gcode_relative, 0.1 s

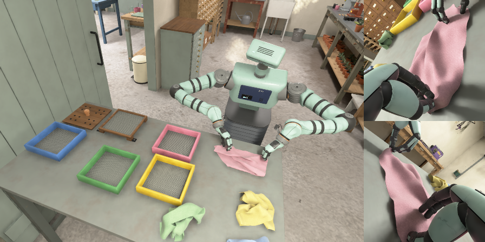R 542 -90 20, 26 22 -94, 70 63 34, 33, tips 13 18 104, 18 64 105, 3 63 105. L 551 119 30, -1 0 -100, -74 67 0, 0, tips 13 -37 102, 18 -47 105, 3 -45 104. Base. Camera 1404 -91 858, -74 -22 -63, -32 94 4

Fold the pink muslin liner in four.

T1 G91 G1 X-5.9 Y-0.3 Z0.7 A0.0 B0.0 C0.0 S36.2
